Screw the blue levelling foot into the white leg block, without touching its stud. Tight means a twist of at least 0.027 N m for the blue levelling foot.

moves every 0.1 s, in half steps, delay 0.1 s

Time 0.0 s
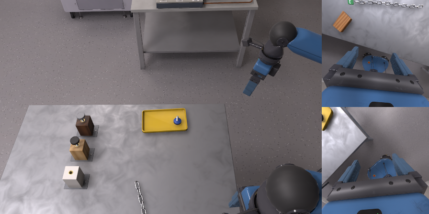C553 R576694417484599505555505583094e661650393 L537665287485599500489498599094e620636285

hold
B501501498
B504502492
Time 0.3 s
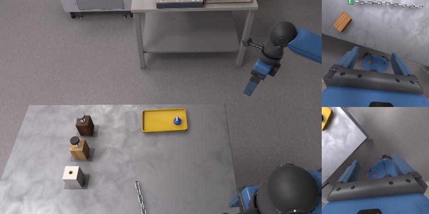C553 R576694417484599505555505583094e661650393 L537665288485599500489498599094e620636286

B508504485
B513507478
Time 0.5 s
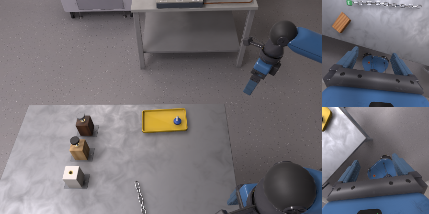C553 R576693418484599505556505582094e661650393 L535665289485599500491498600094e619636286

B517509470
B520510463
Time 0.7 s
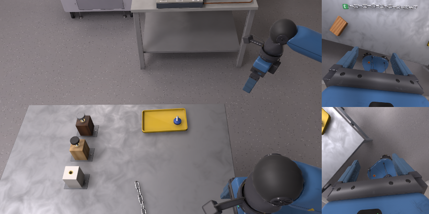C553 R576693421484599506560505579094e659650392 L529665295485599501496498600094e612636287

B524512457
B527514451
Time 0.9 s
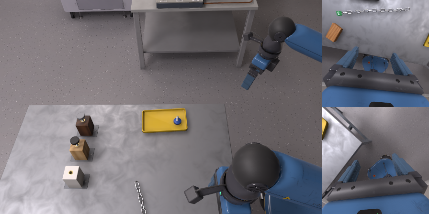C553 R577693425485599507565505575094e658650391 L521665302485599502502498600094e603636289

B530515446
B532516442
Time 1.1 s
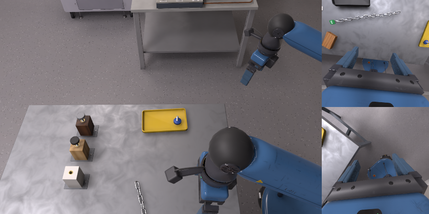C553 R578693429485599508570505571094e657650390 L514665310486599503509498600094e598636291

B534517438
B536517435
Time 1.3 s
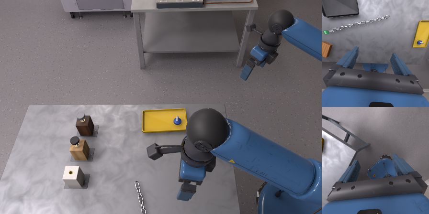C553 R580693436486599509578505563094e654650388 L503665325486599505520498598094e582636298

B537517434
B538518432
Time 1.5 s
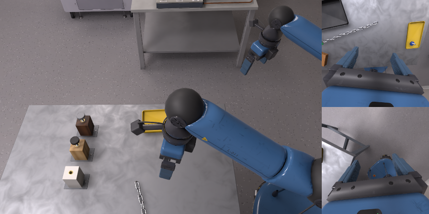C553 R582693442487599511584505554094e651650387 L495665339487599506530498595094e570636304

B538518432
B537518433
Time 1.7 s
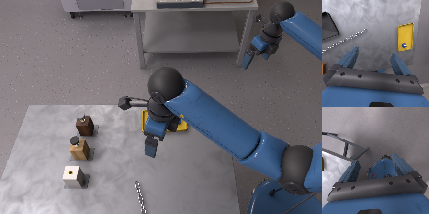C553 R585694447488599512588505548094e649650386 L489665351487599507537498593094e565636308

B536517434
B534517437
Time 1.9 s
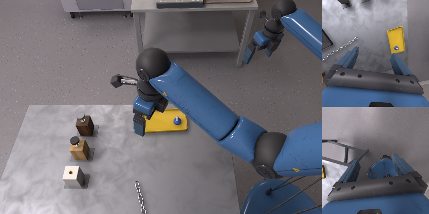C553 R588694453489599513592505538094e646650386 L483665367488599508547498588094e554636317

B533516441
B531515445
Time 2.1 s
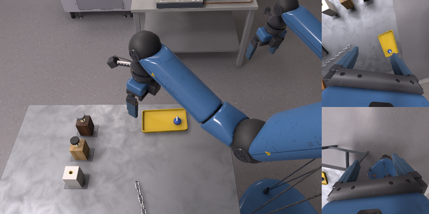C553 R593694459491599514596505527094e642650385 L479665386489599510557498582094e541636330

B528514449
B524513455
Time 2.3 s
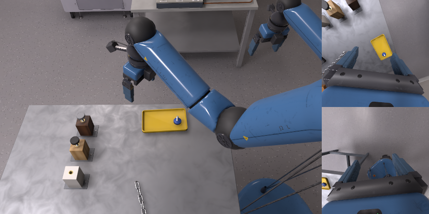C553 R596694462492599514598505521094e641650385 L477665396490599510562498579094e538636334

B521511462
B518509468
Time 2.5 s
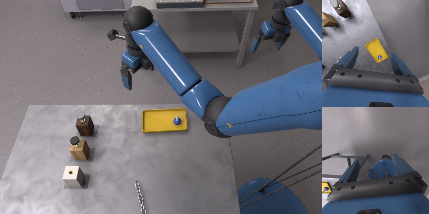C553 R599694465493599515599505514094e638650385 L476666409491599511568498574094e530636345

B513507474
B509505482
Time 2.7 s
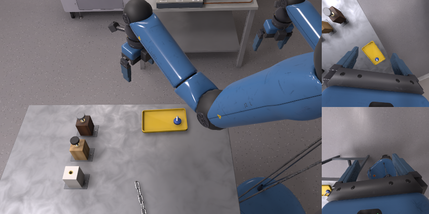C553 R602694467494599515599505509094e637650385 L476666416491599511571498571094e528636349

B505503490
hold
